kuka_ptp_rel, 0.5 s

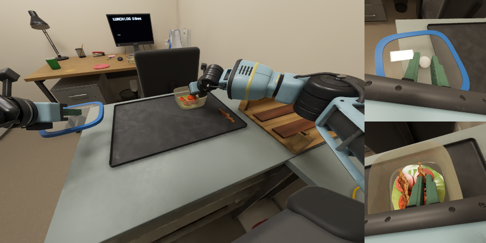R joints 132 42 -100 77 -119 50 50, 779 -315 53, 73 -3 -69, -4 -100 0, 6. L joints 118 49 -70 105 -122 59 38, 680 191 131, 74 -31 -59, -38 -92 0, 22. Torso joints 247. Base. Head -22 41. Camera 240 -31 375, 70 -28 -66, -37 -93 0

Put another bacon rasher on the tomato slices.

R: PTP_REL {A1 -0.07, A2 0.14, A3 -0.01, A4 0.19, A5 -0.14, A6 -0.04, A7 0.12}
R: GRIP(29.8)
L: GRIP(13.8)
